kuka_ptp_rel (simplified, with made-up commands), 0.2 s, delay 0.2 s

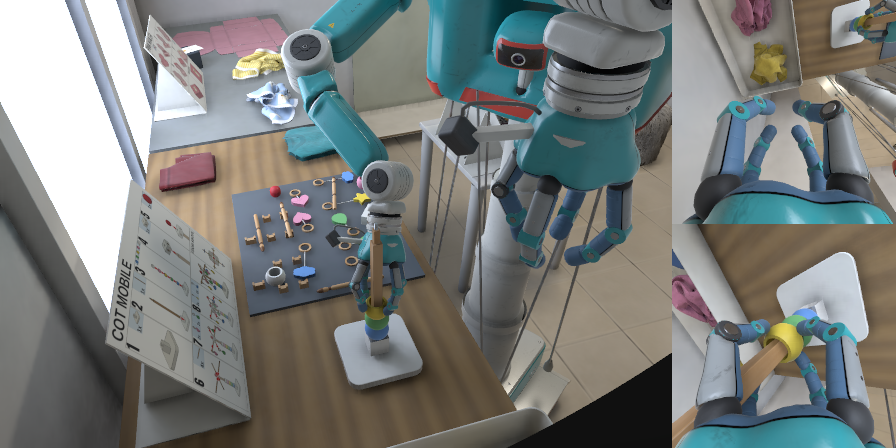R joints 65 23 -92 84 -143 49 112, 498 -17 134, 46 26 -85, -87 32 -37, 42, tips 0 -29 123, 27 0 123, 0 27 123, -28 0 123. L joints 96 39 -70 43 -86 103 -65, 604 256 495, 0 0 -100, 0 -100 0, 30, tips 0 22 123, 22 0 123, 0 -22 123, -22 0 123. Torso joints 636. Base. Camera 946 348 771, -55 -56 -62, -68 73 -6

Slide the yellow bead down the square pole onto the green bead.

R: PTP_REL {A1 0.00, A2 0.03, A3 -0.01, A4 0.07, A5 -0.04, A6 0.03, A7 0.05}
R: GRIP(49.0)
R: SET_thumb({thumb_x 0.0, thumb_y -2.7, thumb_z 0.3})
R: SET_index({index_x 3.4, index_y 0.0, index_z 0.1})
R: SET_middle({middle_x 0.0, middle_y 3.0, middle_z 0.0})
R: SET_ring({ring_x -2.9, ring_y 0.0, ring_z 0.2})
L: PTP_REL {A1 -0.01, A2 0.07, A3 0.02, A4 0.16, A5 0.01, A6 0.01, A7 0.09}
L: GRIP(30.2)
